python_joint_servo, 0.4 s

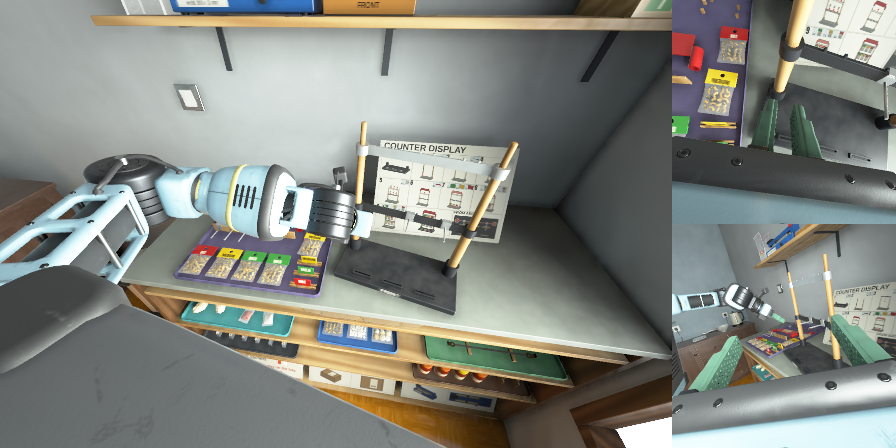R joints -4 46 29 109 146 -69 106, 362 -366 293, 40 90 18, 91 -40 -1, 101. L joints 96 38 -93 118 38 -83 -92, 525 148 199, 71 5 -71, 6 -100 -1, 17. Torso joints 503. Base. Head 21 42. Camera 112 30 584, 69 26 -67, 35 -94 0
right.servo_j([-0.074, 0.810, 0.506, 1.897, 2.546, -1.204, 1.848])
right.gripper.move(0.101)
left.servo_j([1.680, 0.670, -1.628, 2.063, 0.667, -1.448, -1.611])
left.gripper.move(0.017)
torso.move(0.503)
base.move(0.000, 0.000, 0.000)
head.move(0.362, 0.734)

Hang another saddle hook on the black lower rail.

left.servo_j([1.618, 0.958, -1.661, 2.166, 0.576, -1.310, -1.661])
left.gripper.move(0.020)
